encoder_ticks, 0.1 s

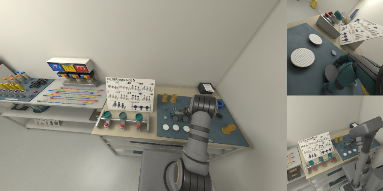R joints 8 50 -18 97 66 60 -140, 470 -57 823, 0 2 -100, 34 94 2, 60, tips 13 3 105, 18 76 106, 3 75 105. Torso joints 578. Base. Camera 19 167 1550, 68 8 -73, 11 -99 0
2144,2621,1844,3156,2801,2726,457,60,13,3,105,18,76,106,3,75,105,578,0,0,2048

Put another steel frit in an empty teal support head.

2144,2621,1843,3156,2801,2726,457,48,13,11,105,18,69,106,3,67,105,578,0,0,2048
